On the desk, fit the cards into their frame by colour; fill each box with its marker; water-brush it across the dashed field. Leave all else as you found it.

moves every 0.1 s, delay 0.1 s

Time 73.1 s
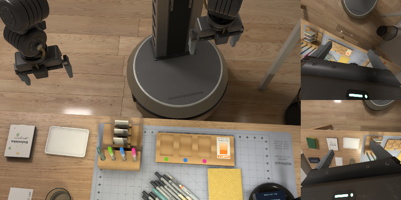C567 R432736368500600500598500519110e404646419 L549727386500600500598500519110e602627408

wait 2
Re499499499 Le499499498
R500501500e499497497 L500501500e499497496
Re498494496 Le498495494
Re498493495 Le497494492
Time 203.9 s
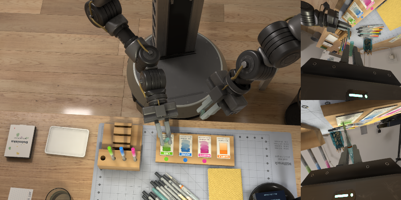C567 R516785332518521404598500518014e465759446 L540739340449582475544500410012e628663385

R513500500
R512500500
R507500502
R503500505
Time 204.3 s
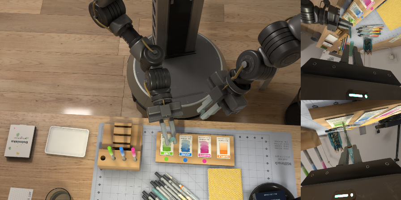C567 R521785332518521404598500518014e468760446 L540739340449582475544500410012e628663385

R495500506
R490500504
R487500501
R489500500
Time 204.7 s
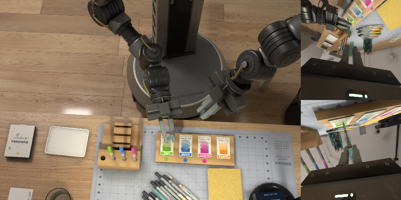C567 R518785334518521404598500518014e466760448 L540739340449582475544500410012e628663385

R492500500
R497500500
R499498500
R499495500
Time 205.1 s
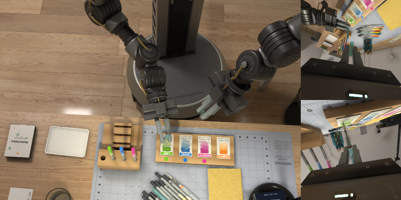C567 R516785334518521404598500518014e465759448 L540739340449582475544500410012e628663385

R494491502
R489489504
R486490506
R487492505
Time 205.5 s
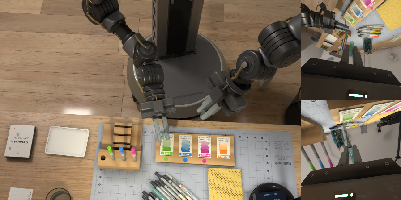C567 R514782335518521404598500518014e462759449 L540739340449582475544500410012e628663385

R492496503e489498501
hold
hold
hold
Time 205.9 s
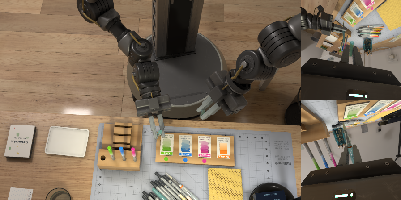C567 R511781336518521404598500518014e458758450 L540739340449582475544500410012e628663385

hold
R501494501499499503507
R502490501497498507500
R507488500494493520500
